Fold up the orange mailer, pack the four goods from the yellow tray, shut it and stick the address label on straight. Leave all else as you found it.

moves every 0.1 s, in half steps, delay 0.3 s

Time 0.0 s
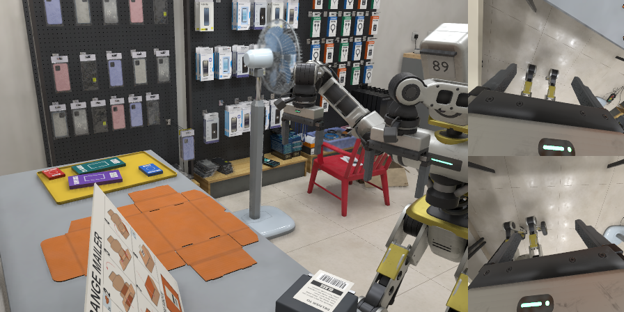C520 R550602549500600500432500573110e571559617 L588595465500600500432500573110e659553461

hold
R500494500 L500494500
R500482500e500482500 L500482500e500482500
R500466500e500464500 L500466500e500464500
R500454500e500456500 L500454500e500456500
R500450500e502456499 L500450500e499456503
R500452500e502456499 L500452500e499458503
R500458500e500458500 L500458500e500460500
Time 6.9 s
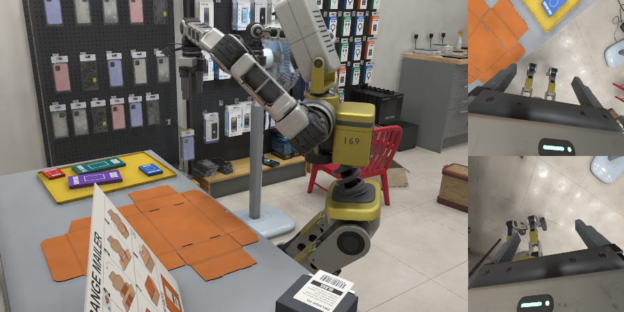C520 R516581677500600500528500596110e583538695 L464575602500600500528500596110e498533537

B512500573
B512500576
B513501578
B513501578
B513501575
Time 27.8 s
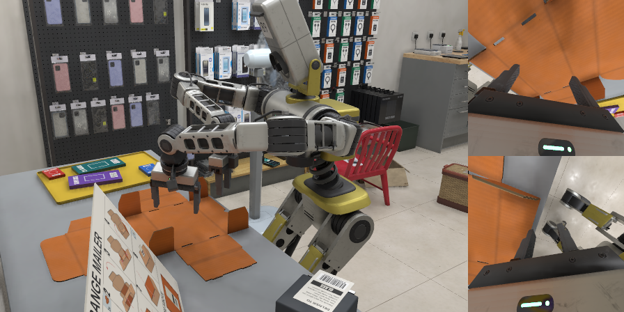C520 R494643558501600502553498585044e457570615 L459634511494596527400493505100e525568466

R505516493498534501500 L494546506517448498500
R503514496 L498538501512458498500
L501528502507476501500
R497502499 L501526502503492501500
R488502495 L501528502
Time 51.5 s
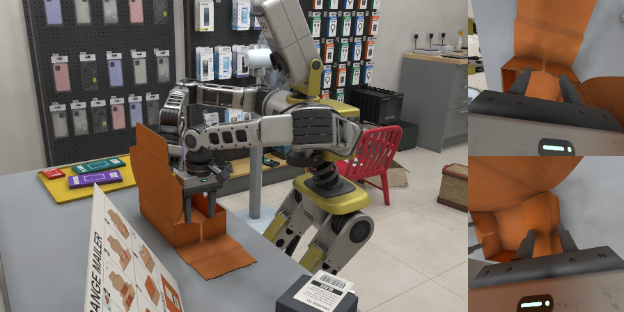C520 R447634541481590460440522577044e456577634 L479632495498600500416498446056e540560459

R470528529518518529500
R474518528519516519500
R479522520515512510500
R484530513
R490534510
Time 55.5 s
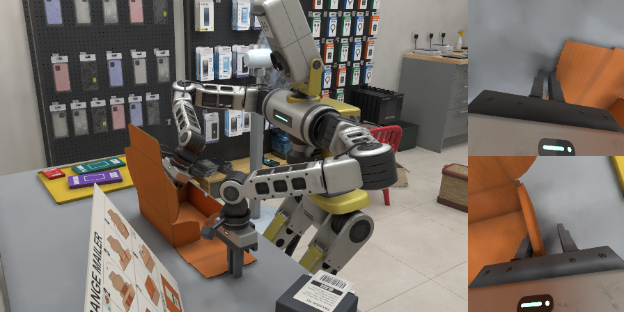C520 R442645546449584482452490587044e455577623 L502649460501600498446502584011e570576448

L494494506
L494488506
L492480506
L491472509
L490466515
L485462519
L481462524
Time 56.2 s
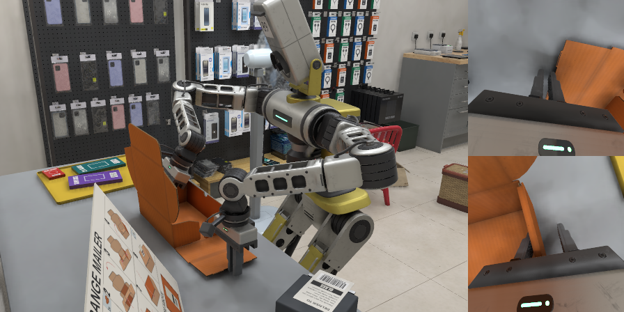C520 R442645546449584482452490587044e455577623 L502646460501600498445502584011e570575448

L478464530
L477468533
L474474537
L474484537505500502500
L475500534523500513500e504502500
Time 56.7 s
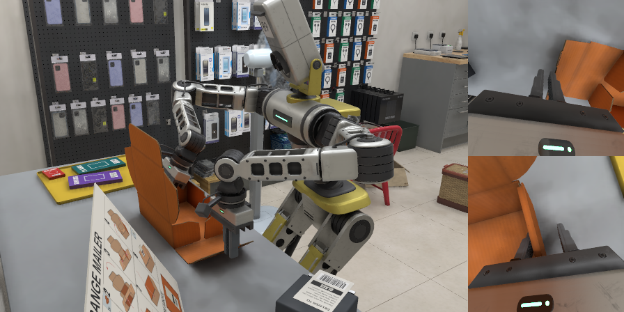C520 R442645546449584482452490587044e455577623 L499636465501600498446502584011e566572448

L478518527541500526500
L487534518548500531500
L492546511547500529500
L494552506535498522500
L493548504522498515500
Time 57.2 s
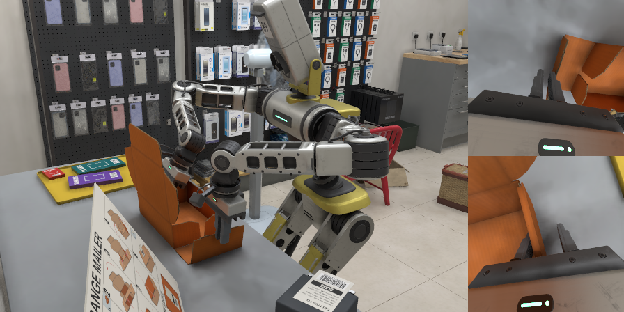C520 R442645546449584482452490587044e455577623 L493635473488598518447479582011e571575448

L491518509511500508500
L488484516506500503500
L484464520505500502500
L483462523
L478462527
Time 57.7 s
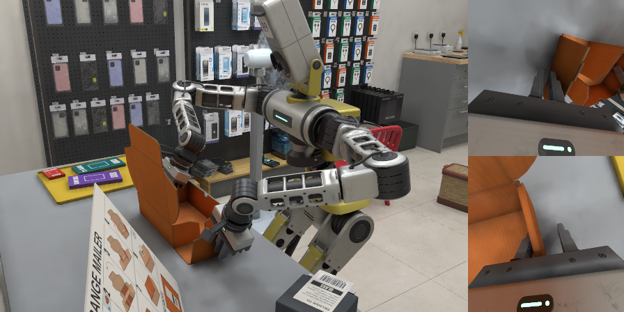C520 R442645546449584482452490587044e455577623 L492642475473588540452452573011e577580447

L477462533
L476464536500500500500e476478502
L474470537
L483484523
L491496509
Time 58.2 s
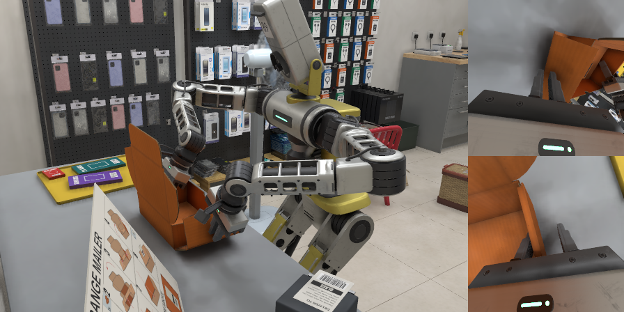C520 R442645546449584482452490587044e455577623 L488633481473587541452450572011e573577447

hold
hold
L491512505497502506533
L483518511493502513500
L474510523490500515500
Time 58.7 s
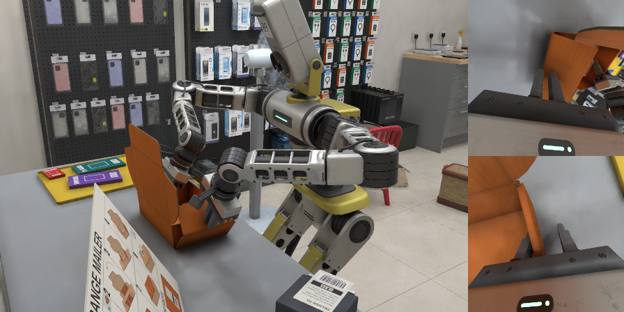C520 R442645546449584482452490587044e455577623 L486629485472587541452450572012e571575448

L467500536488498516500
L462502548482498514500
L460510549476498511500
L470522529460494506500
L481530510446488504500
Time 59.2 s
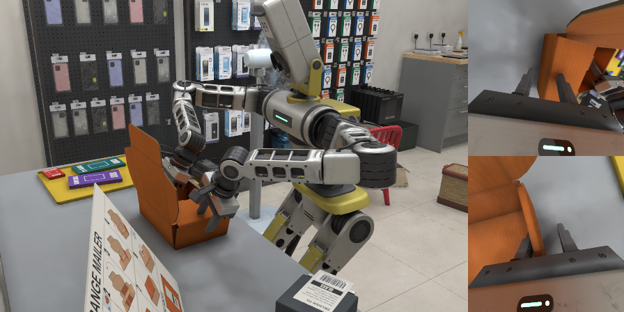C520 R442645546449584482452490587044e455578623 L481630491462586534458451576045e567574448

L486536494441484504500
L490540485446480504500e417474531
L499540473452480503500
L509536466457480500500
L514526463466482496500
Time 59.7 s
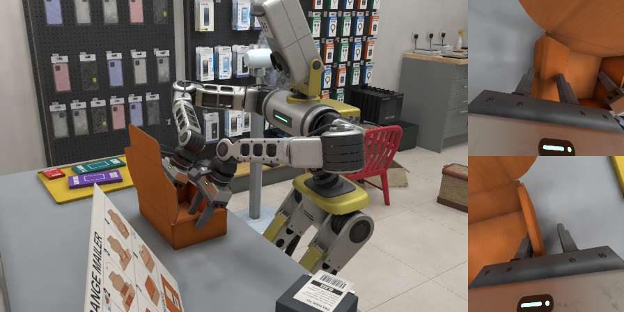C520 R442645546449584482452490587044e455577623 L475636496456589493453483587045e548567453

L513516470476484490500
L508520477486490491500
L506532481
L506538481496496493500
L507538483
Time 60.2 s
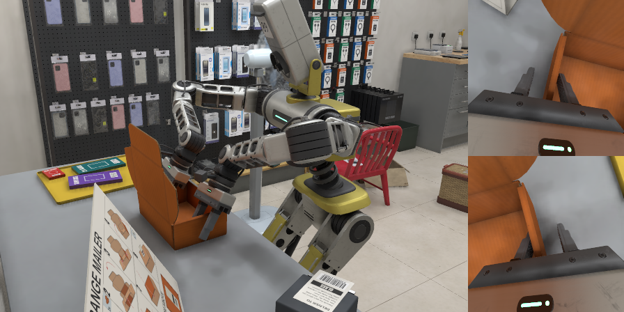C520 R442645546449584482452490587044e455577623 L477641491460583461441509580046e537567458

L506534486
L506536486
L506536486
hold
hold
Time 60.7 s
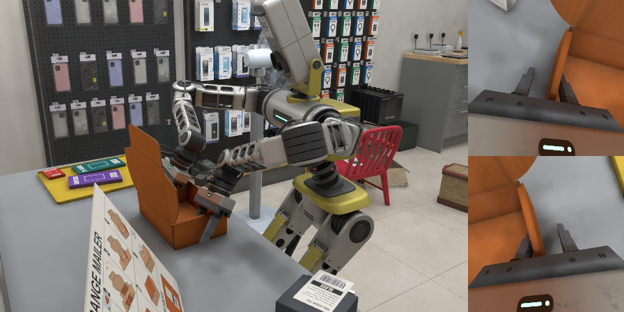C520 R441645546449584482452490587044e455577623 L477645490460583461440509580046e537568458

hold
L500504491
L499482494
L499478489
L502488487
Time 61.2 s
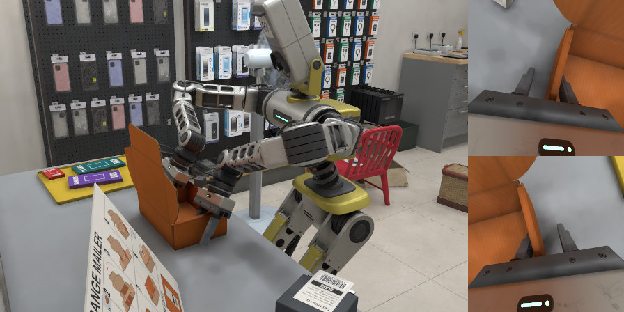C520 R442645546449584482452490587044e455578623 L478645490462584462440509580046e537568458

L502500487
L501506488
L499514489
L500522491
L498526492
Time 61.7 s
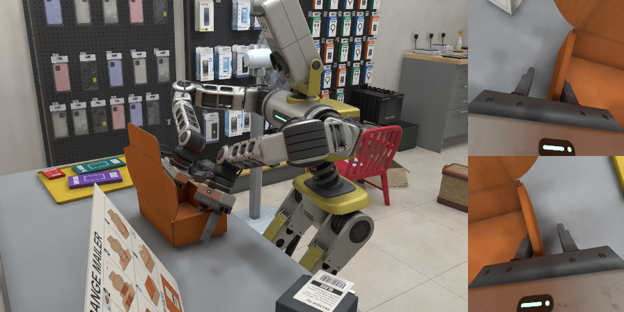C520 R441645546449584481451490587045e455577624 L478642490462584460441511580046e537567458

L500528491
L500530491
L500534491
hold
hold
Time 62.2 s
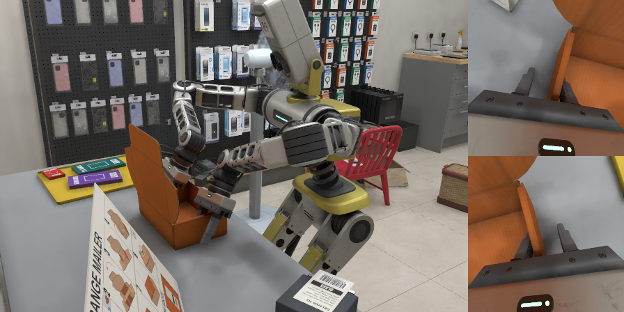C520 R442645546449584482452490587044e455577623 L478645489461583460440510580045e537569458

hold
hold
L499530489494498501506
hold
hold
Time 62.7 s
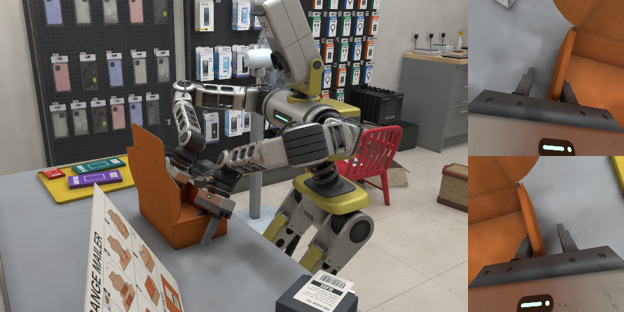C520 R442645546449584482452490587044e455578623 L478645490463584461440510580045e537569458

hold
L498520492497498499500
L492480506510500488500
L486430525524504478500
L497388529535506472500
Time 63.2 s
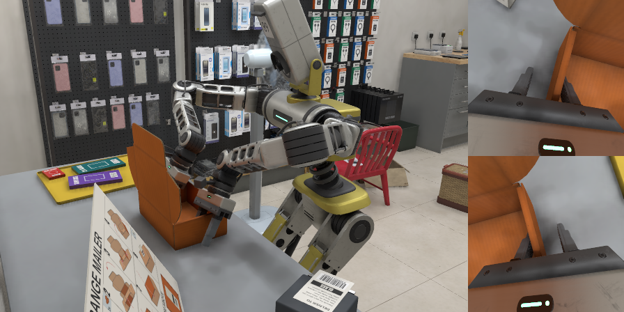C520 R441645546449584482452489587044e455578623 L478645490463585462440510579051e537569458

L517380518538502473500e548452492
L524392498532476483500e543460495
L524406485519448492500e534466500
L524412478512432493500e525468505
L520414473510430493500e520468507
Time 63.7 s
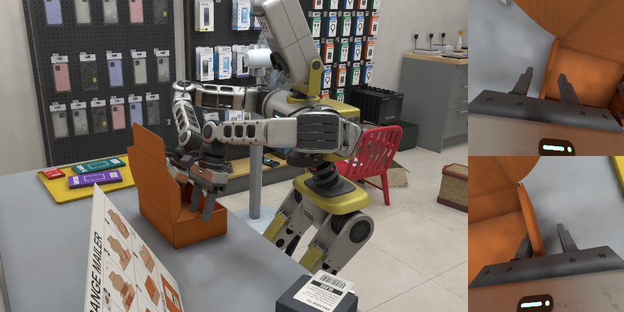C520 R441645546449584482452490587044e455577623 L480623494482597486441501581051e546558457

L502418470510430493500e507468512
L482422467509430495500e492468518
L460430463509430495500e473472526
L443438462510430493500e454476533
L433446468510430493500e441478543
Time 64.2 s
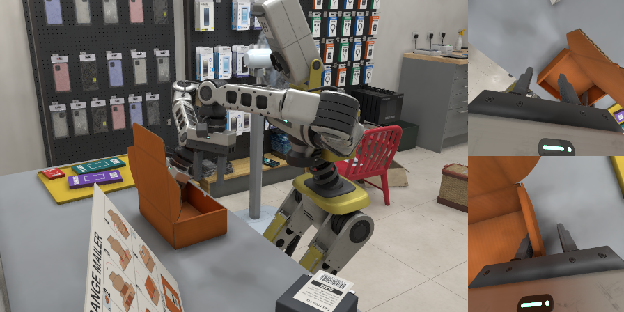C520 R441645546449584482452490587044e455577623 L484599487495599490405498531051e550550459

L427456478509432495500
L429478506509432495500
L431500537509436495500
L441510550504460498500
L454512550500484500500
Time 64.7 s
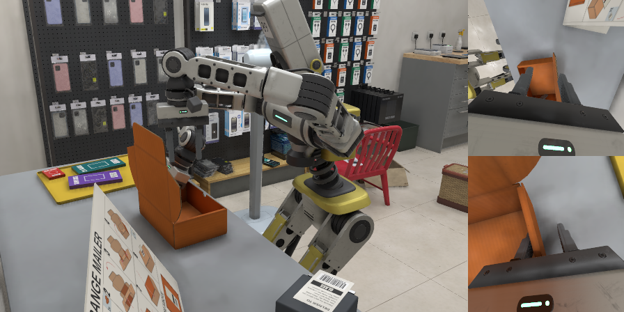C520 R441645546449584482452490587044e455577623 L469584480504600500406504467051e534545471

L465510544
L470506537
L482504521500502500500
L492504506
hold
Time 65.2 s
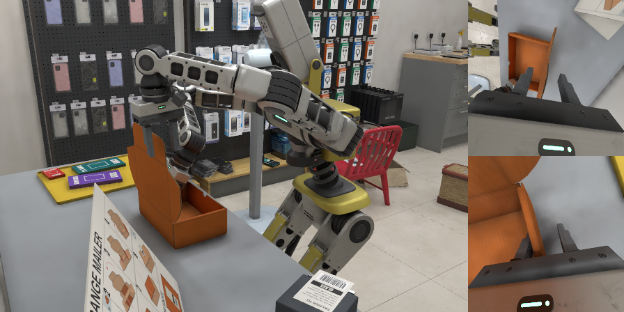C520 R441645546449584482452490587044e455577623 L457585492505600504417507445051e522546481

hold
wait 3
L495504498
hold
hold
L497502499
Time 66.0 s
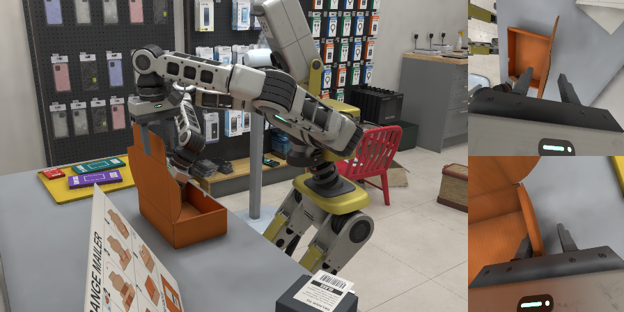C520 R441645546449584482452490587044e455577623 L456585494505600504417507445051e522546482

L497502499500500500460
L497502499500500500460
L497502499500500500460
L496502497499500498488
hold
hold
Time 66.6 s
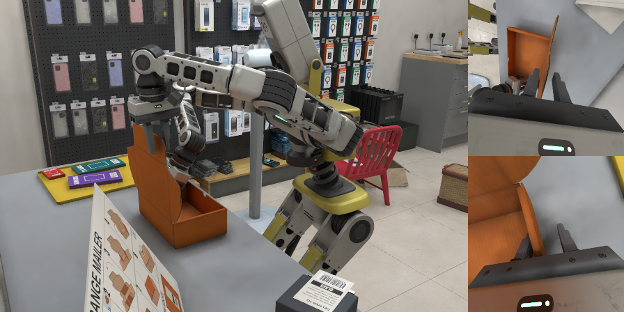C520 R441645546449584482452490587044e455577623 L456585494505600504417506445011e522546481

hold
L497502499
L497502499500500500500
L495502498497500506500
L494502497490500512500
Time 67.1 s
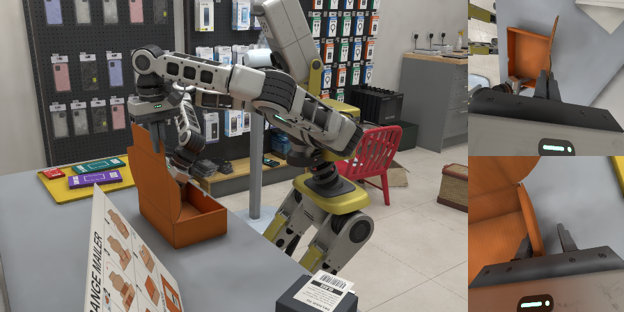C520 R441645546449584482452490587044e455577623 L455585494505600504416506445002e522546482

L492502498488500516500
L491504496489500517500e526482489
L491504496489498517500
L491504496489498517500
L491504496489500517500
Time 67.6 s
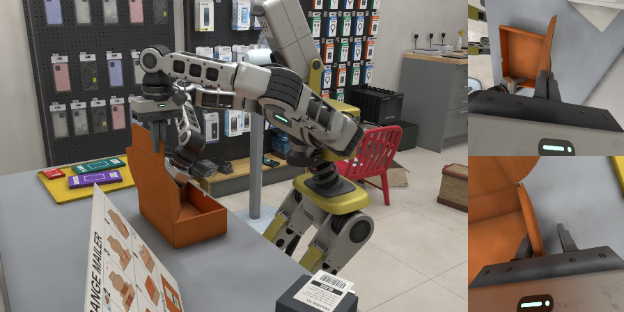C520 R441645546449584482452490587044e455577624 L455585494494600497416494446002e526544479

L490506494487500518500
L488506495487498518500
L491506496487498518500
L491508496487498518500
L490508494487500518500
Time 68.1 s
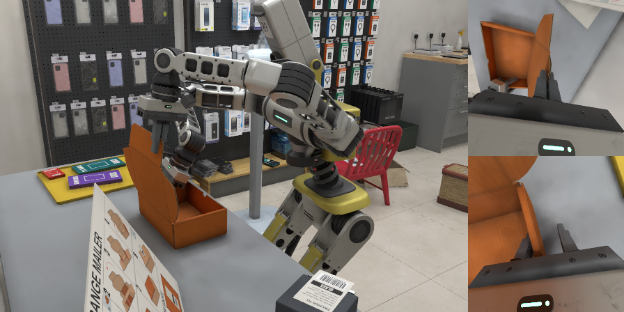C520 R441645546449584482452490587044e455578623 L454586493479597487419476447002e532541476

L490508494489500517500
L488508495488498516500
L489510497486498516500
L491510496487498518500
L490512494489498517500
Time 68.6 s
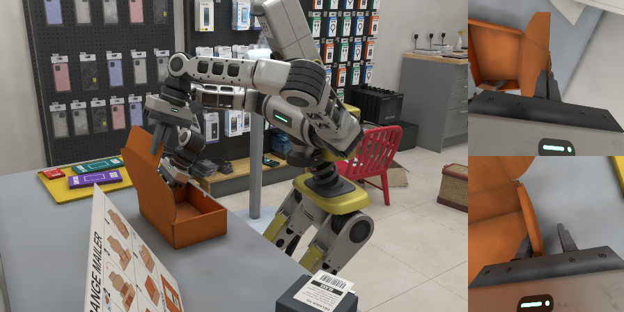C520 R441645546449584482452490587044e455578623 L453587492465591478424458450002e537540473

L488512495488498516500
L489512497488498516500
L491514496488498516500
L490514494488498516500
L490514494488498516500
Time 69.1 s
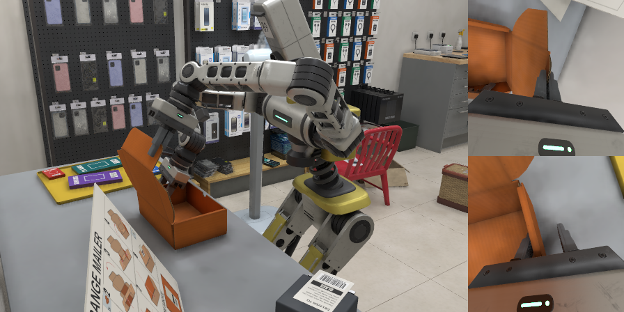C520 R441645546449584482452490587044e455578623 L451588491450581469432441456002e540539472

L488516495488498516500
L488516495488498516500e497494506
L489516497488496516500
L489516497488496516500
L490518494490496515500
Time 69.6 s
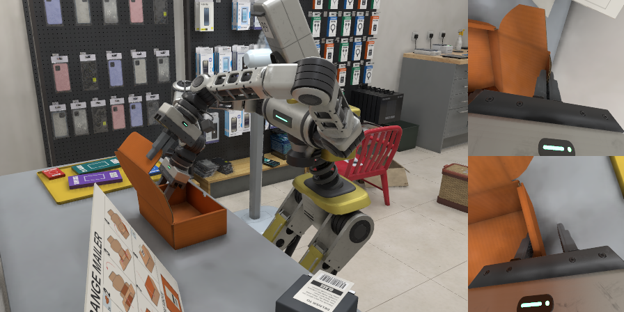C520 R441645546449584482452490587044e455577623 L450590490438568461443427463002e541538471

L490518494490496515500
L488518495489496513500
L488518495489496513500e481516499
L490520494490496515500e479528491
L494518497492496511500e481524494
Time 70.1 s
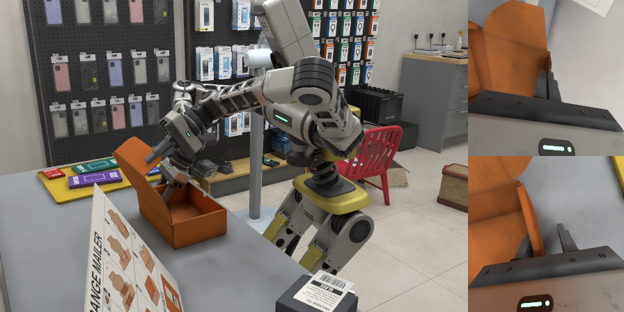C520 R441645546449584482452490587044e455577623 L448592490428553455456415471002e540539472

L506504506502496495500
L519490515511496478500
L527484522516496471500
L529484521518496470500
L528488519520496469500
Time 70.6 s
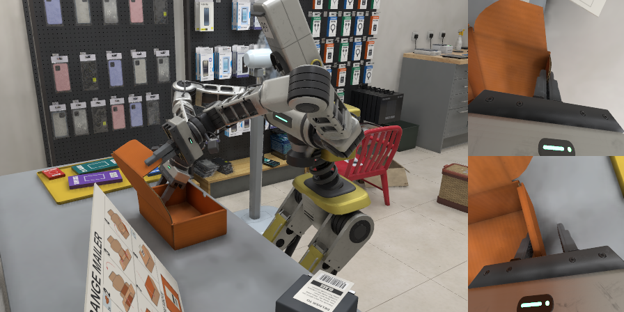C520 R441645546449584482452490587044e455578623 L450592490427550454458414473002e540541470

L525490516521498471500
L515496510513498482500
L503500505
hold
hold
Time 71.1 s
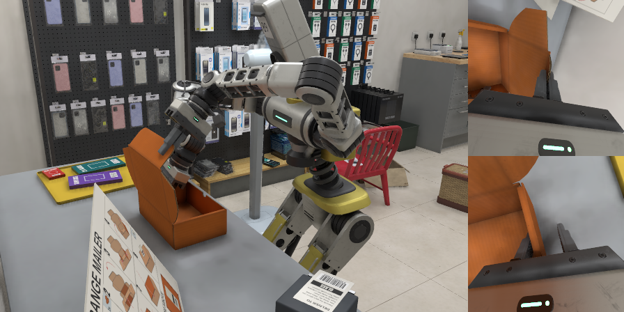C520 R441645546449584482452490587044e455578623 L458588495443573463439432460002e544538470

R493528504500500504540 L496504500502500499540
R493528504500500504540 L496504500502500499540
R493528504500500504540 L495502498500498500540
R494528506500500504520 L496502497500498500519
hold
